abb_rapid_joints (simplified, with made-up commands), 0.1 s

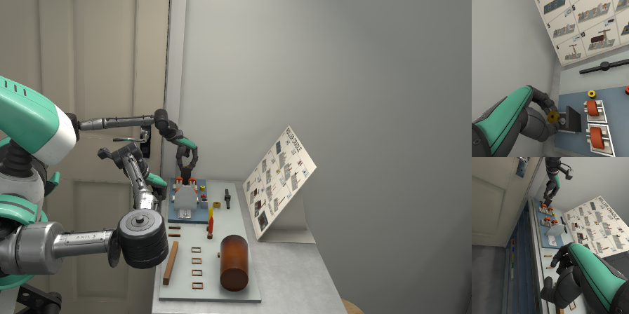R joints 111 19 -80 115 73 -76 54, 405 121 983, 0 0 -100, 71 71 0, 11, tips 18 28 106, 17 66 108, 6 43 74, -9 40 66, -21 39 59. L joints 114 78 -94 83 74 -63 29, 594 525 941, 2 1 -100, -94 -35 -2, 20, tips 15 -28 125, 25 -62 126, 6 -64 125, -10 -43 56, -22 -42 51. Torso joints 168. Base. Camera 260 -1162 1648, 28 89 -35, 96 -26 10
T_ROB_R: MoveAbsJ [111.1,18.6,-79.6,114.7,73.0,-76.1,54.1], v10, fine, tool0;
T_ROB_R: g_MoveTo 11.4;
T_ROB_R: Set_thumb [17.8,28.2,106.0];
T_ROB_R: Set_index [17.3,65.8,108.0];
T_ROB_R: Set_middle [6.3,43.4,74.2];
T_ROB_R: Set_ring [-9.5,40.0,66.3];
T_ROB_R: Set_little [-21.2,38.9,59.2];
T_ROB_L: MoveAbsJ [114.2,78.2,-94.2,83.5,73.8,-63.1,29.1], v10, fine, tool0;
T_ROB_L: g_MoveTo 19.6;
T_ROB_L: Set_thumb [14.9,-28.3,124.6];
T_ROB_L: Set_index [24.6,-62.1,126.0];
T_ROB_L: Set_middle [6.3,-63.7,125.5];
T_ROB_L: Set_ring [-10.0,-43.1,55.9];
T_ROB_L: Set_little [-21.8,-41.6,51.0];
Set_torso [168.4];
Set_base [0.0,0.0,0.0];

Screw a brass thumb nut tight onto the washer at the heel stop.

T_ROB_R: Set_thumb [17.7,28.1,106.0];
T_ROB_R: Set_index [17.3,64.9,107.8];
T_ROB_R: Set_middle [6.3,43.7,73.7];
T_ROB_R: Set_ring [-9.5,39.9,66.3];
T_ROB_R: Set_little [-21.0,38.9,59.3];
T_ROB_L: MoveAbsJ [113.2,78.4,-94.4,83.5,74.2,-61.9,29.3], v80, fine, tool0;
T_ROB_L: g_MoveTo 4.8;
T_ROB_L: Set_thumb [15.8,-41.1,121.5];
T_ROB_L: Set_index [23.1,-54.5,123.8];
T_ROB_L: Set_middle [6.1,-58.9,124.1];
T_ROB_L: Set_ring [-10.1,-43.4,55.7];
T_ROB_L: Set_little [-21.4,-41.3,51.4];
